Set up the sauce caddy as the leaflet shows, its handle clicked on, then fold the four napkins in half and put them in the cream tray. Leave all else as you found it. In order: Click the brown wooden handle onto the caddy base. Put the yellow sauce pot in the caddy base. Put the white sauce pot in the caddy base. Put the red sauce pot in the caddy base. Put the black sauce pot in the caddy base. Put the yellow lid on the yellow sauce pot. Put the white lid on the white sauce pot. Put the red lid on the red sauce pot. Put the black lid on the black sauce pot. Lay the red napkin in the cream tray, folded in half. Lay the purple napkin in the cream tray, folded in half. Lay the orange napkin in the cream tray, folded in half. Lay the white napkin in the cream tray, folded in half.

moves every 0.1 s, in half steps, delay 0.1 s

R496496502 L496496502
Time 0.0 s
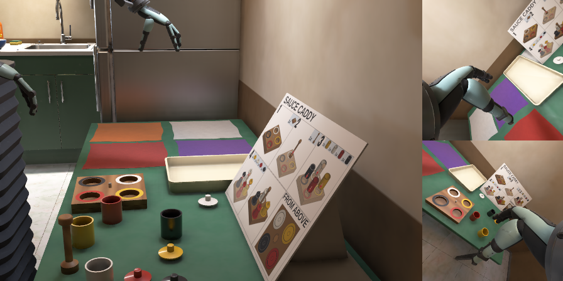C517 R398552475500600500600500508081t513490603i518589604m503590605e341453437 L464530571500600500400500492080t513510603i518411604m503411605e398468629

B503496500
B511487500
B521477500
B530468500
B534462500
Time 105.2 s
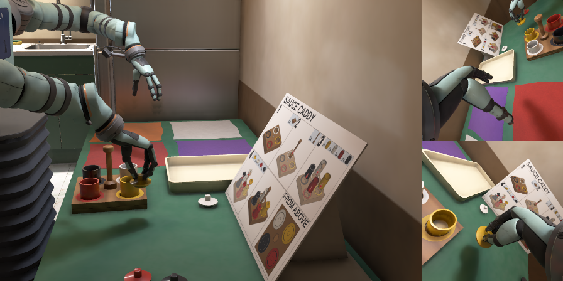C517 R458591494505600502595494530006t513529605i518547606m503549606e402524422 L450568593500600500425500566080t513510603i518411604m503411605e389516667

R468492558500492500500e524514522
R469492557500492500500
R474494548500492500500
R478502537500494500500
R485510525
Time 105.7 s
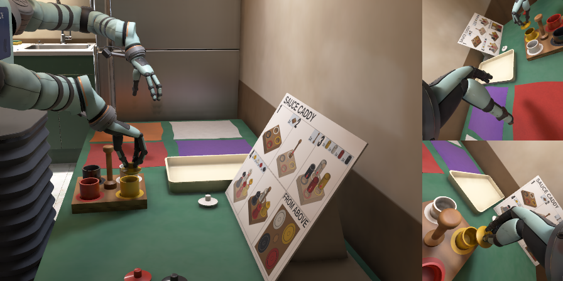C517 R452591506505600502593494536006t513529605i518547606m503549606e407528428 L450568593500600500425500566080t513510603i518411604m503411605e389516667

R491516513t500507498
R494514505500498500500
R498510501
R499506498
R497500499
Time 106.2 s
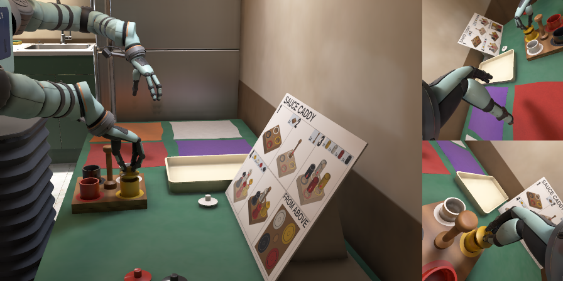C517 R451595508505600502593494537006t513529605i518547606m503549606e407532429 L450568593500600500425500566080t513510603i518411604m503411605e389516667

hold
hold
R498498501504500498500
R498500501
R497504499502500499500
R497504499
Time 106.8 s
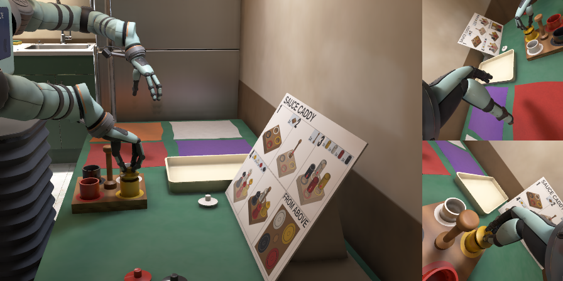C517 R451595509506600504593493537006t513529605i518547606m503549606e407533429 L450568593500600500425500566080t513510603i518411604m503411605e389516667

R497504499
R498506501
R498506501
R497504499
hold
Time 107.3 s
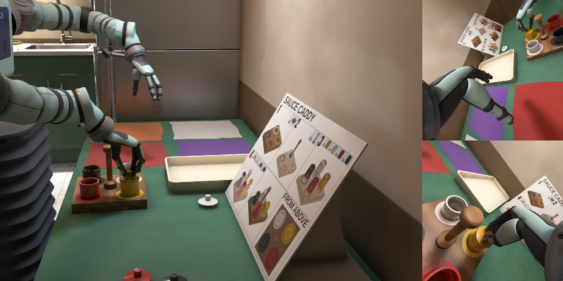C517 R451598509506600504593493537006t513529605i518547606m503549606e406534429 L450568593500600500425500566080t513510603i518411604m503411605e389516667

hold
Rt500505499i500496499
Rt500502500i500499500m500499500
R500496500t500499500i500501500m500501500
Rt500499500m500502500
Rt500498500i500502500m500502500
Rt500498500i500503500m500503500
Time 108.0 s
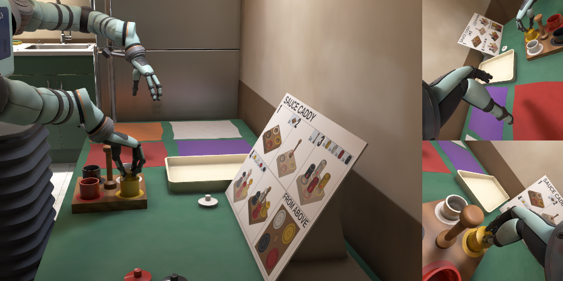C517 R451598508506600504593493537011t513527605i518549606m503551606e406534429 L450568593500600500425500566080t513510603i518411604m503411605e389516667

Rt500495500i500507500m500505500
Rt500492499i500511499m500509499
Ri500508499m500507499
Rt500496499
hold
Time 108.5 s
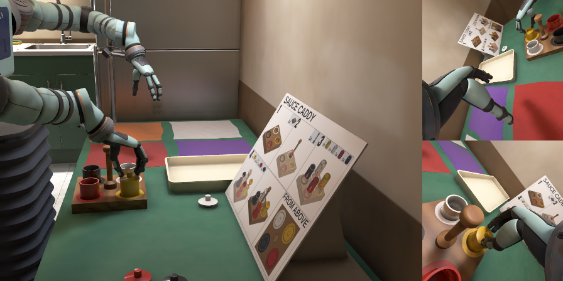C517 R451598508506600504593493537027t512520604i518559605m503560605e406534429 L450568593500600500425500566080t513510603i518411604m503411605e389516667

hold
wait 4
R497494499
R497486499
R498480501
R503472501
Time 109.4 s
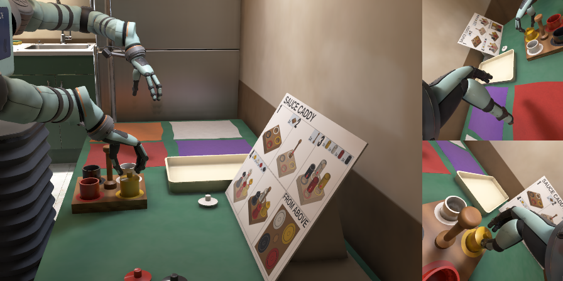C517 R451595508506600504593493537027t512520604i518559605m503560605e407533429 L450568593500600500425500566080t513510603i518411604m503411605e389516667

R513470498500502500500
R532482498500504500500
R551494500500506500500
R564502500500506500500e526494523
R572508499500506500500e529496528
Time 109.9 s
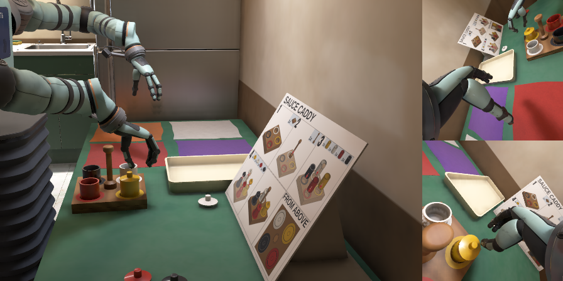C517 R462592508506600504594493533027t512520604i518559605m503560605e411530432 L450568593500600500425500566080t513510603i518411604m503411605e389516667

R574510498499506498500e528504531
R572510499499506498500
R572510499499508498500
R574510498499508498500
R574510498499506498500
